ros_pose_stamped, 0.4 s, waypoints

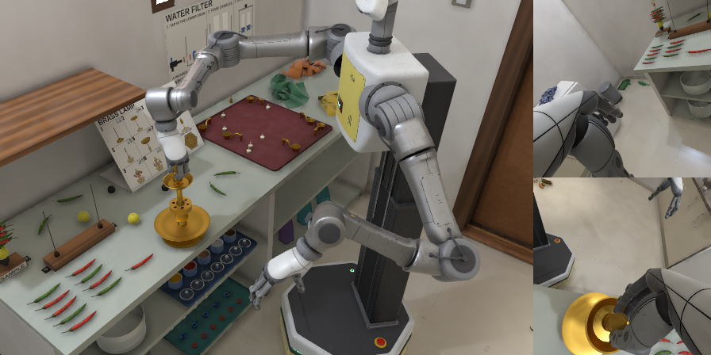R 658 17 276, 12 -33 -94, -33 87 -35, 23, tips 15 29 134, 25 68 135, 6 69 135, -11 45 63. L 421 500 222, 0 0 -100, -99 -17 0, 104, tips 9 10 133, 25 -112 135, 7 -113 135, -11 -113 131. Base. Camera 601 1301 1189, -14 -79 -60, -99 16 2
right_pose: {position: {x: 0.6576, y: 0.0165, z: 0.2762}, orientation: {x: -0.178, y: 0.968, z: -0.176, w: 0.028}}
right_gripper: {position: 0.0234}
right_thumb: {thumb_x: 0.0150, thumb_y: 0.0290, thumb_z: 0.1340}
right_index: {index_x: 0.0254, index_y: 0.0678, index_z: 0.1349}
right_middle: {middle_x: 0.0063, middle_y: 0.0694, middle_z: 0.1354}
right_ring: {ring_x: -0.0106, ring_y: 0.0445, ring_z: 0.0628}
left_pose: {position: {x: 0.4208, y: 0.5002, z: 0.2224}, orientation: {x: 0.765, y: -0.644, z: 0.000, w: 0.001}}
left_gripper: {position: 0.1037}
left_thumb: {thumb_x: 0.0088, thumb_y: 0.0100, thumb_z: 0.1331}
left_index: {index_x: 0.0249, index_y: -0.1124, index_z: 0.1349}
left_middle: {middle_x: 0.0065, middle_y: -0.1126, middle_z: 0.1353}
left_ring: {ring_x: -0.0114, ring_y: -0.1133, ring_z: 0.1313}
base: {forward: 0.0000, left: 0.0000, turn_left: 0.000}

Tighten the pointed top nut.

right_pose: {position: {x: 0.6597, y: 0.0159, z: 0.2765}, orientation: {x: 0.272, y: 0.946, z: -0.170, w: -0.048}}
right_gripper: {position: 0.0090}
right_thumb: {thumb_x: 0.0162, thumb_y: 0.0425, thumb_z: 0.1308}
right_index: {index_x: 0.0245, index_y: 0.0630, index_z: 0.1339}
right_middle: {middle_x: 0.0061, middle_y: 0.0611, middle_z: 0.1325}
right_ring: {ring_x: -0.0106, ring_y: 0.0463, ring_z: 0.0603}
left_pose: {position: {x: 0.4213, y: 0.5000, z: 0.2237}, orientation: {x: 0.765, y: -0.645, z: 0.000, w: -0.001}}
base: {forward: 0.0001, left: 0.0000, turn_left: 0.000}
